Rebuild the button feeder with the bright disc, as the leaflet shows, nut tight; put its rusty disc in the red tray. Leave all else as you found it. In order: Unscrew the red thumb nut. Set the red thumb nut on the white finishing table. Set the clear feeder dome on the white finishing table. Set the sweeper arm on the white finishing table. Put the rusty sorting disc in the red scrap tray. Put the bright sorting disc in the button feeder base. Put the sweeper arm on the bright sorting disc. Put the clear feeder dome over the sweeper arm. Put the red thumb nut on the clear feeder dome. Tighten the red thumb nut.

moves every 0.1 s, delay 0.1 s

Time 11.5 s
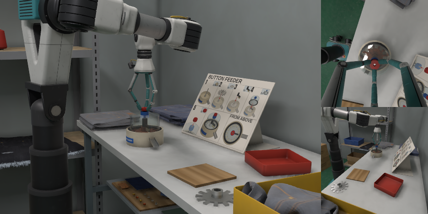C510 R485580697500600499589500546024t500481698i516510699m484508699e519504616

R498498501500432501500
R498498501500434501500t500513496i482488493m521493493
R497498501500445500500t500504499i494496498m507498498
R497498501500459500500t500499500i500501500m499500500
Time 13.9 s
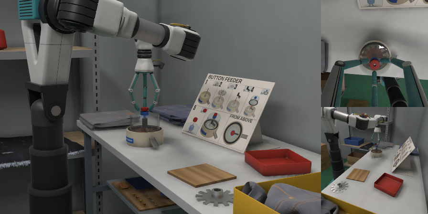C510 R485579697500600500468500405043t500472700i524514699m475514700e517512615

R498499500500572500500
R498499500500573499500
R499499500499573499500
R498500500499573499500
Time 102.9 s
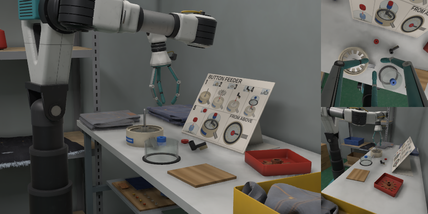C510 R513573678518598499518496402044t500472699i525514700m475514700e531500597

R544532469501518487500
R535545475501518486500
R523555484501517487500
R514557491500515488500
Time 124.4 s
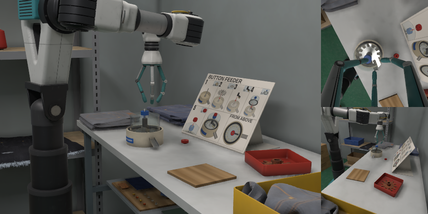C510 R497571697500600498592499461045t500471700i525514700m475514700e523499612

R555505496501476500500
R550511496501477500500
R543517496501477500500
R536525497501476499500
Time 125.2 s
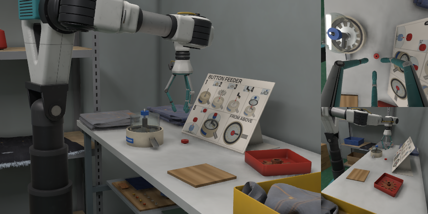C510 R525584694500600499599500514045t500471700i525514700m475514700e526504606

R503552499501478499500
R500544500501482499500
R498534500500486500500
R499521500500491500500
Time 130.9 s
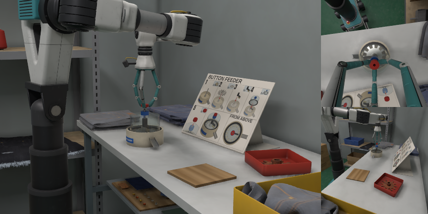C510 R485577697500600500523500597024t500481699i516510699m485509699e520501615

R498506500
R499506500
hold
hold
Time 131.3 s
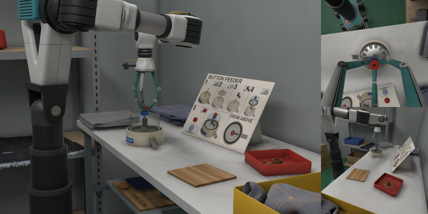C510 R485579697500600500523500597024t500481699i516510699m485509699e520501615

hold
R499501500500510499500
R499501500500521499500
R499501500500539500500
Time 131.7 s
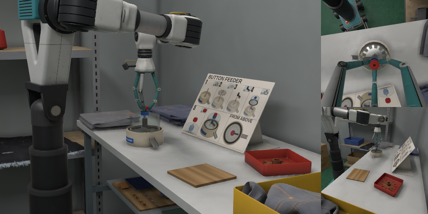C510 R485579697500600500535499594024t500481699i517509699m485509699e520502615

R499501500500553500500m521483490
R499501500500564500500
R499501500500568500500
R499501500500570500500
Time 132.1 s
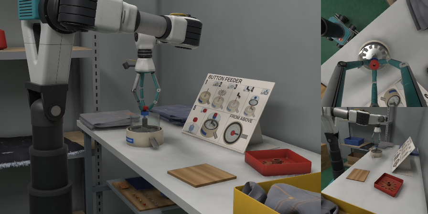C510 R485579697500600500587500550024t500480699i516509699m485508699e520503615

R499501500500570500500e498510500
R499501500500570500500
R498501500500570500500
R499501501500570500500
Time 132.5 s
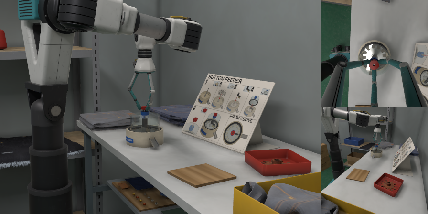C510 R485579697500600500597500474024t500480699i516509699m485508699e520505615

R499501501500571500500
R499501501500571500500
R499501501500570499500i479485491
R499501501500570499500e497512499
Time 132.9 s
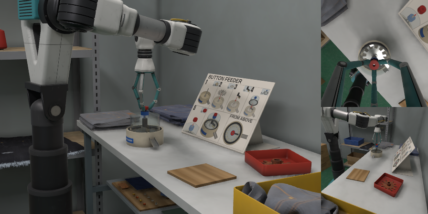C510 R485579697500600500550500413024t500480699i516509699m484508699e519508615

R500501501500570499500
R500501501500571500500
R500501501500571500500
R501501502500570500500
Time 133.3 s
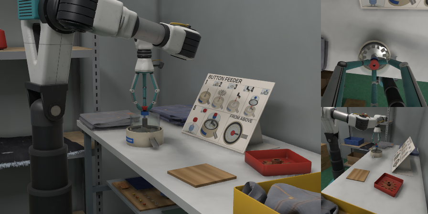C510 R485579697500600500473500404024t500481699i516509699m484508699e518512614

R501501501500570499500
R501501501500570499500
R501501501500571499500
R501501501500571500500e495515499
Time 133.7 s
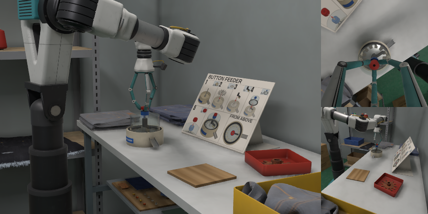C510 R485579697500600500418500442024t500481699i516510699m484508699e517515614

R501501500500571500500
R501501500500570500500
R501501500499570500500i479483490m522482489
R501501500499570500500
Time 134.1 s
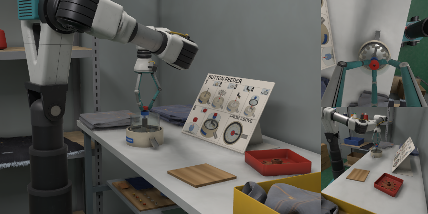C510 R485579698500600501404499527024t500481699i516509699m485508699e515519614

R501501499499568500500t500514496i484487493m517487492
R501501499499558499500t500505499i494496498m506496498
R501501499500543499500t500499500i500501500m499500500
R500501499500518499500i500501500m498500500
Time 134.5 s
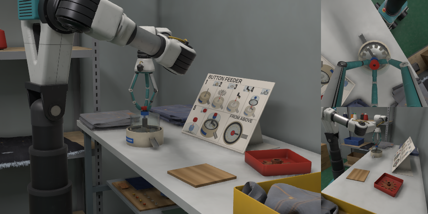C510 R485579698500600500436500577028t500480699i518511699m484511699e514523614

R500501499500493500500t500498500i500501500m498500500
R500500500500467500500t500497500i501501500m498500500e502496500
R500499500500447500500t500494500i505502500m494502500
R499499500500434500500i506501500m493503500
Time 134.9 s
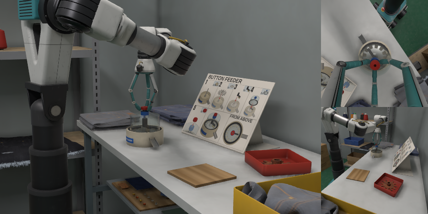C510 R485580697500600500413500549037t500475699i521513699m479512699e514522614

R499499500500429499500t500496501i505501500m495503500
R498499500500428500500i502501500
R498499500500428500500
R498499500500427500500
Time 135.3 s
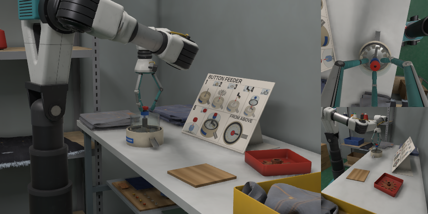C510 R485580697500600500402500480043t500472700i524514699m476514699e516517614

R498499500500427500500
R498498500500427500500
R499499500500428500500
R499499500500428500500
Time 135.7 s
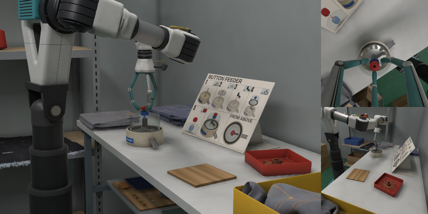C510 R485580697500600500448500414043t500472700i524514699m476514699e518512614

R499499500500427500500e502492501
R498499500500427500500
R498498501500427500500
R499499500500427500500
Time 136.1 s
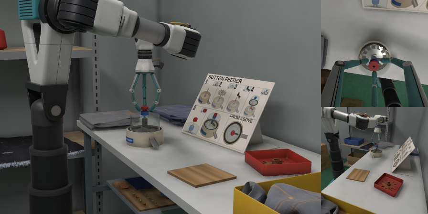C510 R485580697500600500537500407043t500472700i524514699m476514699e519509615

R499499500500427500500
R499499500500428500500
R498499500500428500500
R498499500500428500500
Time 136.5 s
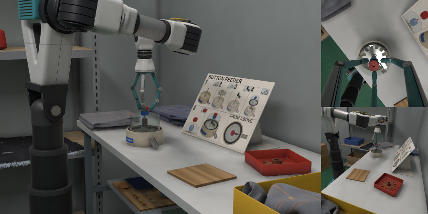C510 R485580697501600500593499464043t500472700i524514699m476514699e519506615

R499499500500427500500
R499498500500427501500
R499499500500427500500
R499499500500427500500e501496500
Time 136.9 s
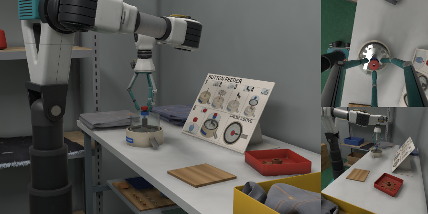C510 R485579697500600500590500545043t500472700i524514699m476514699e520503615

R498499501500427500500t500503500i498499500m502499500
R498499500500427500500t500505500i496498500m504498500
R499499500500430500500t500505500
R499499500500441500500t500505500i496498500m504498500
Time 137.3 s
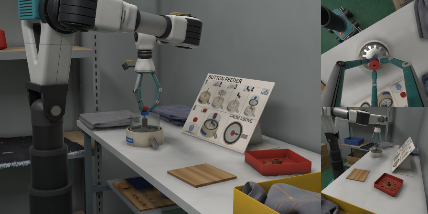C510 R485579697500600500529500596034t500477700i521512699m479512699e520502615

R499499500500455500500t500505500i496498500m504498500
R498499500500473500500t500505500i497498500m504498500
Rt500501500i501500500m504498500
Rm504498500
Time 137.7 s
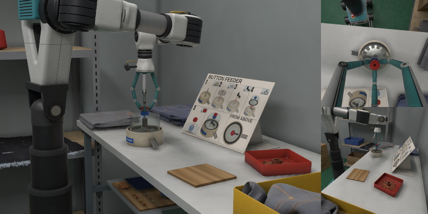C510 R485579697500600500499500600029t500480700i519512699m483510699e520501615

Rt500505499i497497499m503498499
Rt500512496i487492496m511493496
Rt500513496i485491496m512492495
R499499501500505499500t500515495i483489494m516490494
R499499501500514499500i484489494
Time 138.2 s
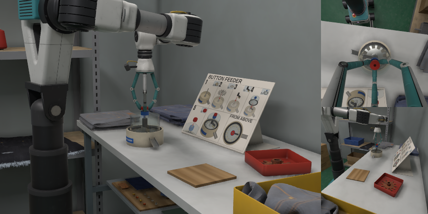C510 R485579697500600500501500600025t500482699i518511699m485510699e520501615

R499499501500530500500
R499499500500548500500
R499499500500562500500
R499499501500569500500t500517494i481490493m516488493e498510500
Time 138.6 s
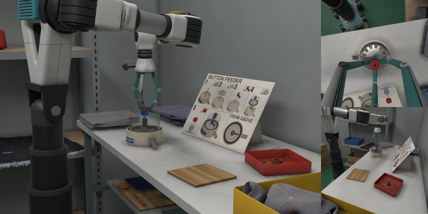C510 R485579697500600500551500586025t500481699i518510699m486510699e520501615

R498499501500571500500t500519494i478489492m518486492
R499499501500572500500t500521493i476488491m520485491
R499499501500573500500
R499499501500573500500
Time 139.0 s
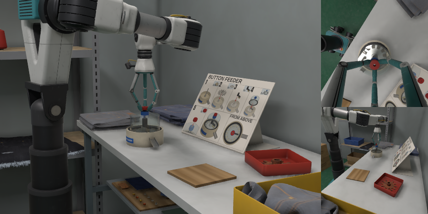C510 R485580697500600500598500521025t500481699i517510699m485509699e520504615

R500499501500573500500i478487491m521485490
R500499501500573499500
R500499501500573499500
R500499501500573499500
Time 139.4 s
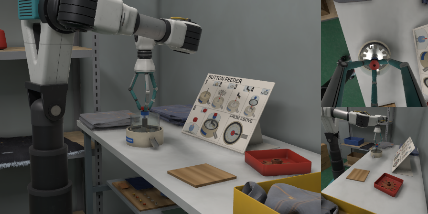C510 R485580697500600500587500452025t500481699i516511699m484509699e519506615

R500499501500573500500i480486492
R500499500500573500500e498512498
R500499500500573500500
R501499500500573499500
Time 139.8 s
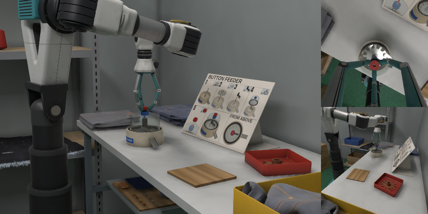C510 R485580697499600500514500401025t500482699i516511699m484509699e519510614

R501499500499573499500
R501499500499573499500
R501499500500573500500t500520493i481485492m523485490
R500499500500572500500
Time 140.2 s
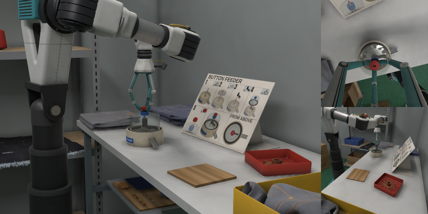C510 R485580697500600500437500423025t500482699i516511699m484509699e518513614

R500499500500572499500i481484491m523484490e495514499
R500499499499573499500
R500499499499573499500
R500499499500573500500
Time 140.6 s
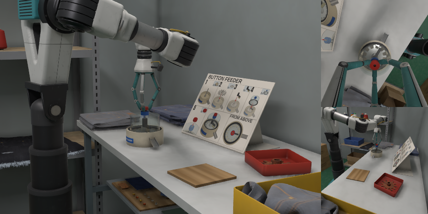C510 R485580698500600500401500483025t500482699i517511699m484510699e516517614

R500499499500573500500
R500499499500573500500
R500499499499565500500t500510497i489491496m511491496
R499499499499553500500t500499500i499500500m499500500
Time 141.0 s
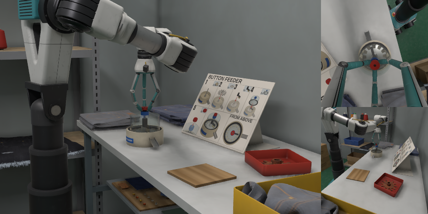C510 R485580697500600500420500560025t500482699i517511699m485510699e514521614

Ri500501500
R499499499500505499500t500498500i500501500m498500500
R499499500500478499500t500498500i501501500m498500500
R499499500500454499500t500497500i502501500m498500500
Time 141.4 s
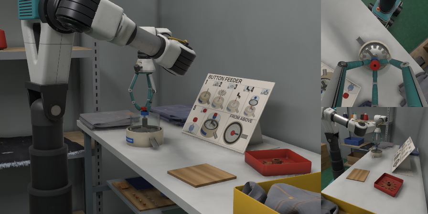C510 R485580697500600500427500569031t500479699i519513699m482511699e514522614

R499499500500439500500t500493500i506503500m494503500
R499499500500431500500i507502500e505489500
R499499500500429500500i503501500
R498499500500428500500m498500500
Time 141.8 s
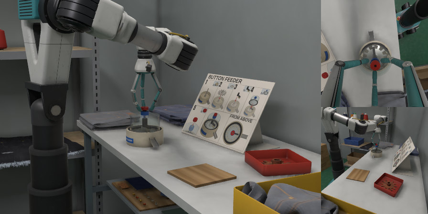C510 R485580697500600500400500510043t500473699i525515700m477514699e516518614

R498499501500427500500t500499500
R498498501500427500500
R498499500500427500500
R499498500500427500500
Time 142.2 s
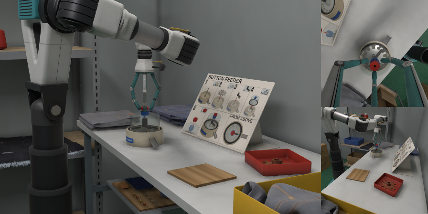C510 R485580697500600500433500426043t500472699i524514699m476514699e517514614

R499499500500427500500
R499499500500428500500
R498499500500428500500
R498498500500428500500e502493501
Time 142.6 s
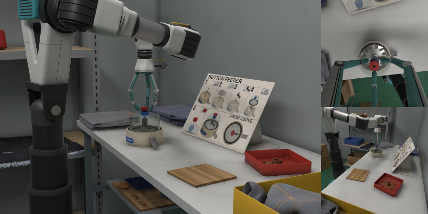C510 R485579697500600500508500400043t500472699i524514699m476514699e518510615

R499498500500427500500
R499499500500427500500
R499499500500427500500
R499499500500427500500
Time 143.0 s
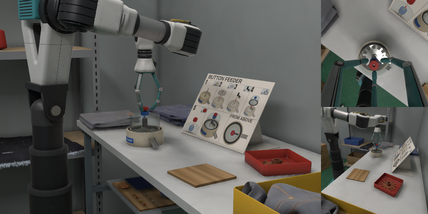C510 R485579697500600500572500431043t500472699i524514699m476514699e519507615

R498499500500427500500
R499499500500427500500
R498499500500428500500
R499498500500428500500
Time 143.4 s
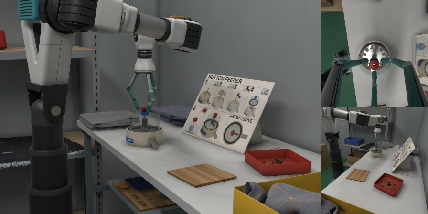C510 R485579697500600500599500516043t500472699i524514699m476514699e520504615

R498499500500428500500
R499498500500427500500
R499499500500427500500t500504500i496497500m504498500
R499499500499427500500
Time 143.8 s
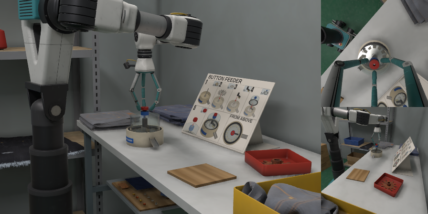C510 R485579697500600501563499577042t500473699i524514699m477513699e520501615

R498499500499435500500t500504500i496497500m504498500
R498499501500447500500t500504500i496498500m504498500
R498499501500464500500t500504500i496498500m504498500
R499499500t500504500i496498500m504498500
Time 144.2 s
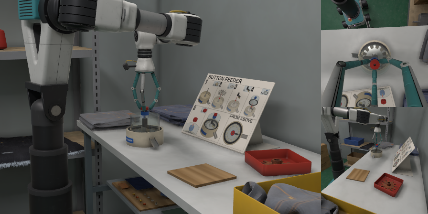C510 R485579697500600500504500600030t500479699i519511700m482510699e520500615

Rt500504500i500499500m504498500
Rt500499500i501499500m504497500
Rt500503499i494495498m505497498
Rt500510497i484490495m512493495
R498499500500501500500t500514496i481488493m517490493
